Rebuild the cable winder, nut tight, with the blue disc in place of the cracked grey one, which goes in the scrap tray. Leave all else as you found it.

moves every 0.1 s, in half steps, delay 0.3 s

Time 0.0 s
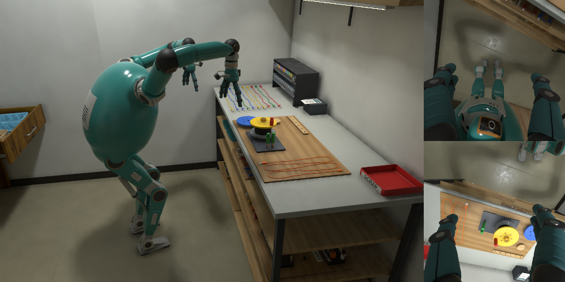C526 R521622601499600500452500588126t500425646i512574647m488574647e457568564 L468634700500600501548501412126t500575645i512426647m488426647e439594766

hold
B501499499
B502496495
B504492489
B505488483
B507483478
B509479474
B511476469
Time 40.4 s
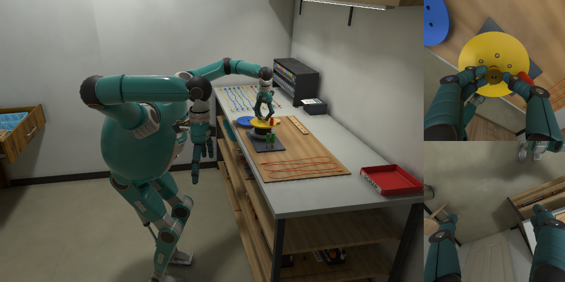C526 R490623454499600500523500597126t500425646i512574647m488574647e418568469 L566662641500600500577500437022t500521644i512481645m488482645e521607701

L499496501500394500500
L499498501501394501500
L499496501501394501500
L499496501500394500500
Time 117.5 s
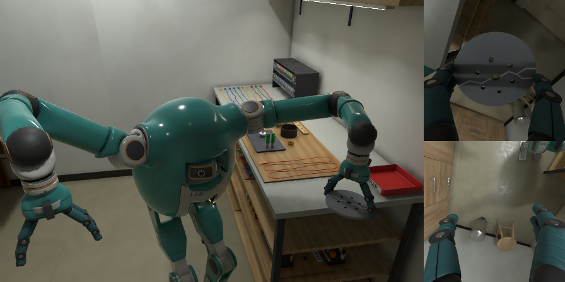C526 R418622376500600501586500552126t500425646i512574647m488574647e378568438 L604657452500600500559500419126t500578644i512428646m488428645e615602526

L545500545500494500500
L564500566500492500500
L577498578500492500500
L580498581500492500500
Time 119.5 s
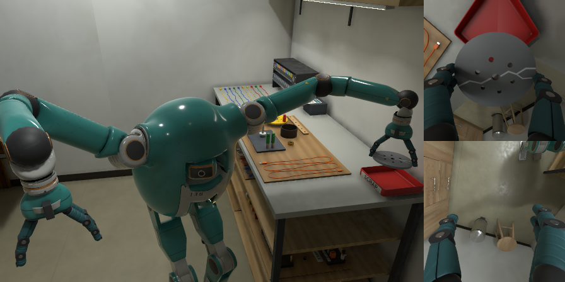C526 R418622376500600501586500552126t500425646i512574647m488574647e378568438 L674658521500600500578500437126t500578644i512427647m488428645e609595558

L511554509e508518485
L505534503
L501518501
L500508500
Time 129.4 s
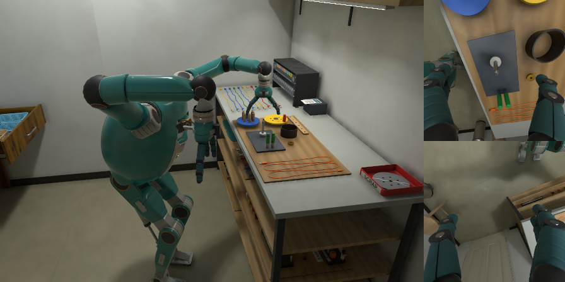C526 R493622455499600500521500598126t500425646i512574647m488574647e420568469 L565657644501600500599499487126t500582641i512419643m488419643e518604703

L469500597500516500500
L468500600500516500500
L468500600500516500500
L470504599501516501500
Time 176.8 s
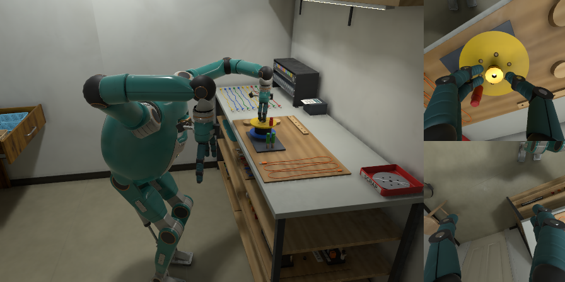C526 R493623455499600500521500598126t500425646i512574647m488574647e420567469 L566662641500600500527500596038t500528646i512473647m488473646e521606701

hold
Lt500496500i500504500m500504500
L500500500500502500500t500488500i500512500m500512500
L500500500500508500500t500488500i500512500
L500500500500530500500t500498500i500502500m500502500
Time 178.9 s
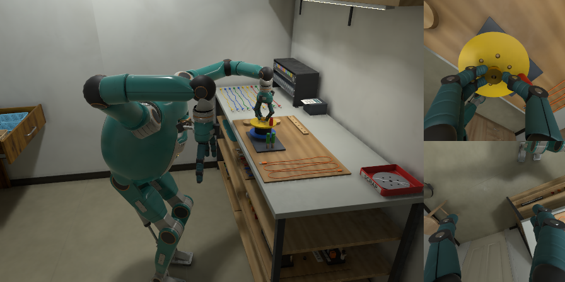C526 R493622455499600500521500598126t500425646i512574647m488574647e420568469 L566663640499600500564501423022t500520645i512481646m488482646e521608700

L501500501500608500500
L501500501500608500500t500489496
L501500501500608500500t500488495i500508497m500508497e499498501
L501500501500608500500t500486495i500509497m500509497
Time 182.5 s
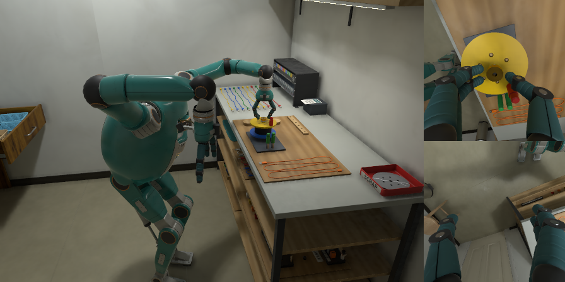C526 R493622455499600500521500598126t500425646i512574647m488574647e420568469 L566660641500600500600500494037t500528645i512474646m488474647e521607701

L500508500499388501500
L500510500499388501500e497496503
L500510500500396500500e497496503
L500506500500434500500e499498501
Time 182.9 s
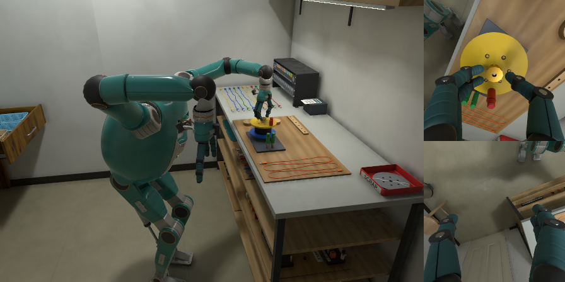C526 R493622455499600500521500598126t500425646i512574647m488574647e420568469 L566661641500600501572500569037t500528645i512474646m488474647e521606701

hold
hold
L500500500
Lt500496500i500503500m500505499
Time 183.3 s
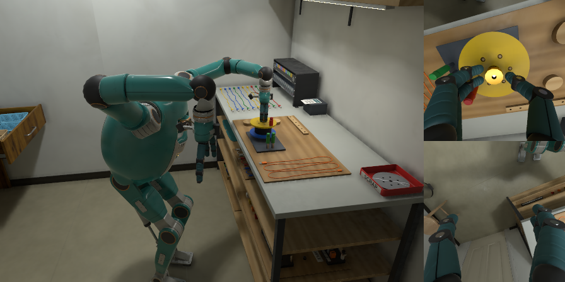C526 R493622455499600500521500598126t500425646i512574647m488574647e420568469 L566663641500600500511500599037t500528645i512474646m488474647e521606701

Lt500488500i500511500m500512499
L500500500500506500500m500512500
L500500500500530500500t500499500i500501500m500501500
L499500499500556500500t500496498i500501499m500501499
L500502500500582500500t500490495i500505497m500506497
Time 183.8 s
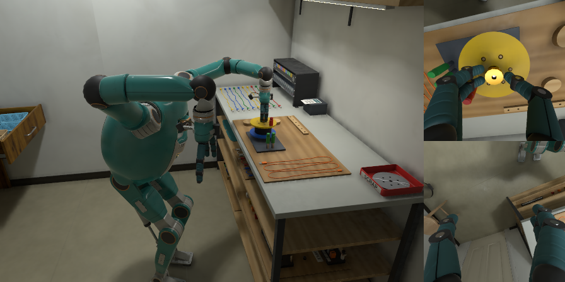C526 R493622455499600500521500598126t500425646i512574647m488574647e420568469 L566663641500600500510500600029t500524645i512477646m488478646e521606701

L500500500500598500500t500488495i500507497m500508497
L499500499500606500500t500491497i500504499m500506498
L499500499500608500500t500491497i500504499m500507498e500500500
L499500499500608500500t500490496i500505498m500508497
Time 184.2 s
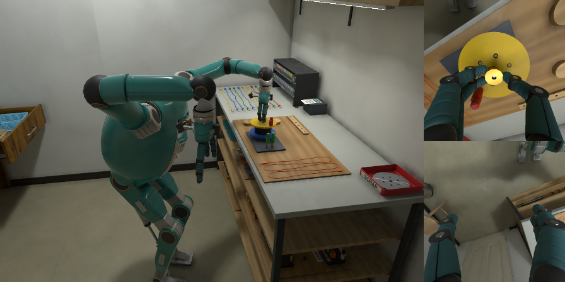C526 R493622455499600500521500598126t500425646i512574647m488574647e420568469 L566663641500600500546500589023t500521645i512480646m488481646e521607701

L499500499499608499500t500488495i500506498m500509497
L499500499499608499500
L497498500501608499500t500486495i500507498m500510497
L497498500501608499500e499496501
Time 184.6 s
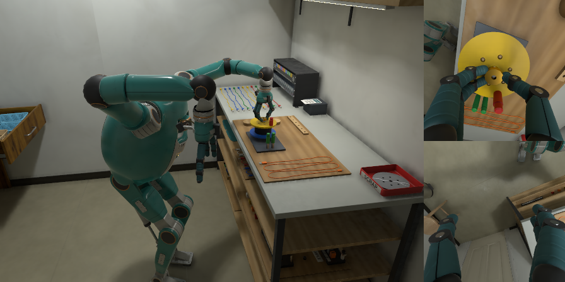C526 R493622455499600500521500598126t500425646i512574647m488574647e420568469 L566663641499600500595501531022t500521645i512481645m488481646e521607701

L497498500500608500500
L497498500500608500500
L497500500500608500500
L499500501500608500500
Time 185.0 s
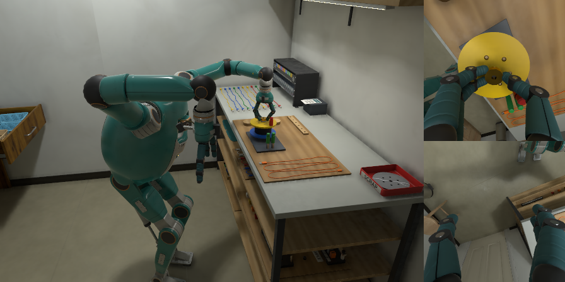C526 R493623455499600500521500598126t500425646i512574647m488574647e420568469 L566663641500600500588500453021t500520645i512482645m488482646e521608701

L499498501500608500500
L499498501499608499500e497494503
L499500501499608499500
L499500501501606499500
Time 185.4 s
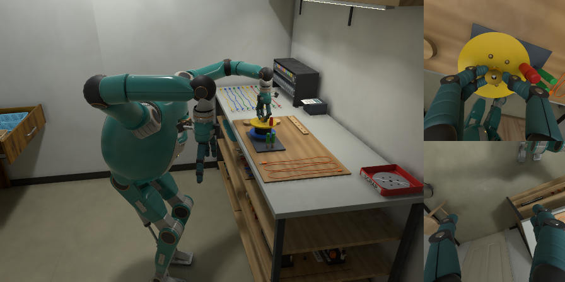C526 R493622455499600500521500598126t500425646i512574647m488574647e420568469 L566663641499600500528500404021t500520645i512482645m488482646e521609701

L499498501501606499500
L499498501500608500500
L500500503500608500500
L500500503500608500500
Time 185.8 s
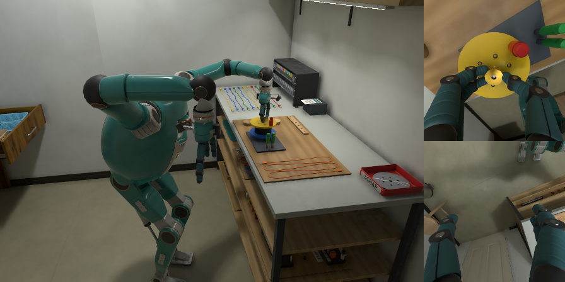C526 R493622455499600500521500598126t500425646i512574647m488574647e420568469 L566663640500600500452500412021t500520645i512482645m488482646e521609701

L500500503500608500500
L501500501500608500500e500496500
L501498501500600500500
L501498501500562500500
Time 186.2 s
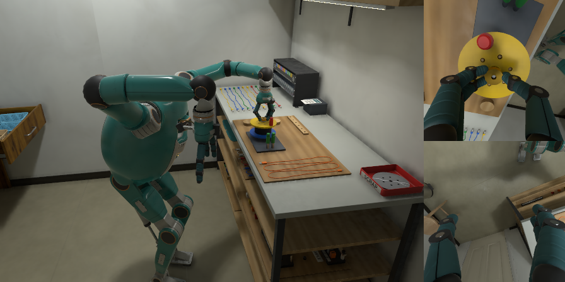C526 R493622455499600500521500598126t500425646i512574647m488574647e420568469 L566663641500600500404500473021t500520645i512482645m488481646e521610701

L501500501500524500500
hold
hold
L501498501500490500500t500490497i500506499m500508498
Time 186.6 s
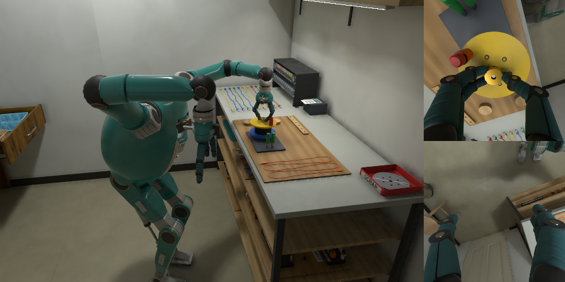C526 R493622455499600500521500598126t500425646i512574647m488574647e420568469 L565663641499600500407499538021t500520645i512482645m488481646e521610701

L500496500500476500500t500497499i500502499m500503499
L500492500500442500500t500501500i500499500m500499500
L501490501500408500500t500502500i500498500m500498500
L501488501500392500500t500503500i500497500m500497500
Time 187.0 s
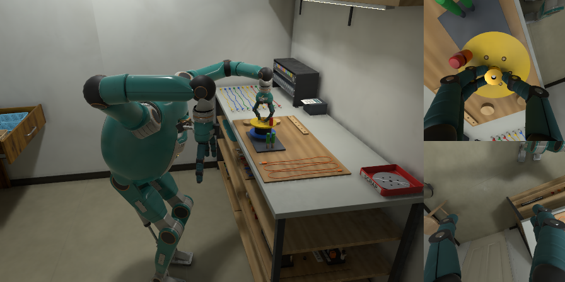C526 R493622455499600500521500598126t500425646i512574647m488574647e420568469 L565663641500600500407500538022t500520645i512482645m488481646e521610701

L500490500500388500500t500503500i500496500m500496500
L500494497500388500500t500504500i500495500m500495500
L499498499500388500500i500496501m500496500e499492501
L499500499500388500500i500497501m500497500
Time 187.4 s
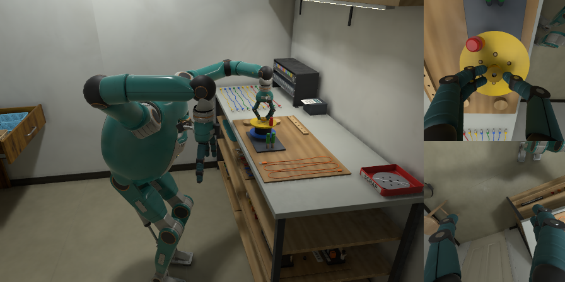C526 R493622455499600500521500598126t500425646i512574647m488574647e420568469 L566661641500600500402500481027t500524645i512479646m488479646e521609701

L500500500500388500500
L500498500500388500500m500499500
L500500500500388500500i500499500
L500502500500388500500e499490499
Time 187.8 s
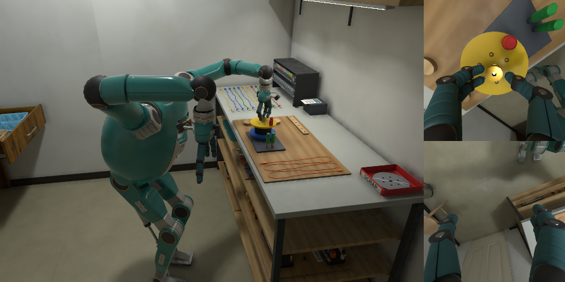C526 R493623455499600500521500598126t500425646i512574647m488574647e420568469 L566661641500600500439500421035t500527645i512475646m488475646e521608701

L500502500500388500500
L500500500500388500500
L500504500499388501500
L501498499500388500500
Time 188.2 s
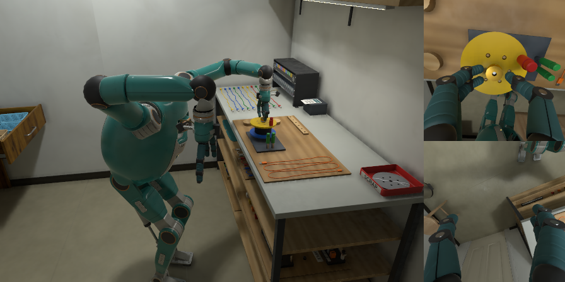C526 R493622455499600500521500598126t500425646i512574647m488574647e420568469 L565661641500600500527501404037t500528645i512473647m488474646e521607701

L500498500500388500500
L500500500500390500500
L500500500500390500500
L500500500500388500500e499492501
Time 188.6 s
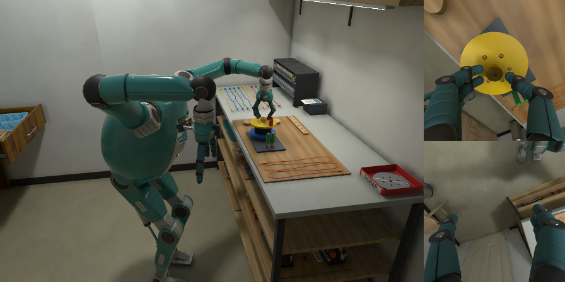C526 R493623455499600500521500598126t500425646i512574647m488574647e420567468 L566661641500600500589500455037t500528645i512473647m488474646e521607700

L500502500500388500500
L500504500500388500500
L500506500499388501500
L500512500499388501500
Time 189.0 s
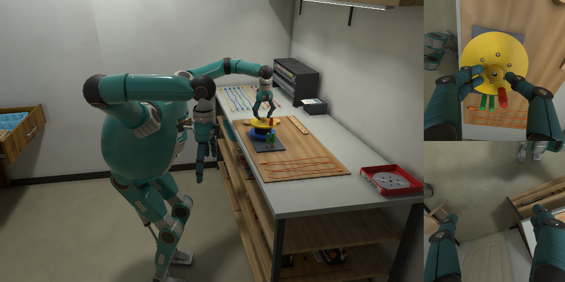C526 R493622455499600500521500598126t500425646i512574647m488574647e420567469 L566661641500600500594500535037t500528645i512473647m488474646e521606700

L500512500500396500500
L500508500500434500500
L500502500500476500500
hold
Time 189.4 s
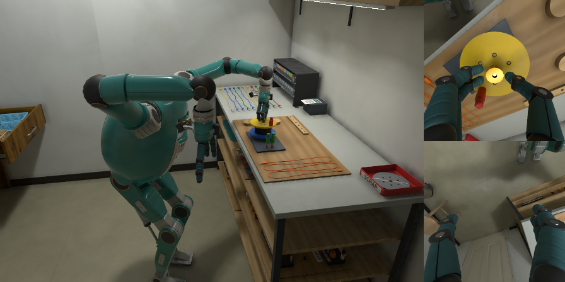C526 R493622455499600500521500598126t500425646i512574647m488574647e420568469 L566662641500600500538500593037t500528645i512473647m488474646e521606701

L500500500500500500500
L500500500t500496500i500504500m500504500
Lt500488500i500512500m500511500
L500500500500506500500i500512500m500511500
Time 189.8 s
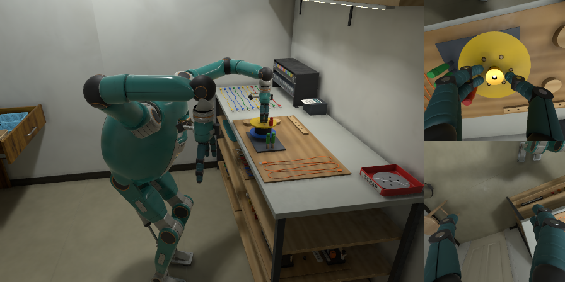C526 R493622455499600500521500598126t500425646i512574647m488574647e420568469 L566663641500600500509500600037t500528645i512473647m488474646e521607701

L500500500500530500500t500499500i500501500m500501500e499496501
L499500499500558500500t500496497i500501498m500501499
L499500499500582500500t500490495i500506497m500505497
L500500500500598500500t500491496i500505498m500505498
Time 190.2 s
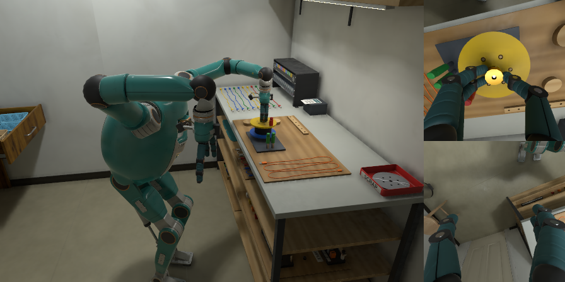C526 R493622455499600500521500598126t500425646i512574647m488574647e420568469 L566663641500600500513500599023t500522646i512481647m488481647e521607701

L501500499499606499500t500494498i500502499m500503499
L500500497499608499500t500493497i500502499m500504498e499498501
L499498499500608500500t500491497i500504499m500506498
L499498499501608499500t500489496i500505498
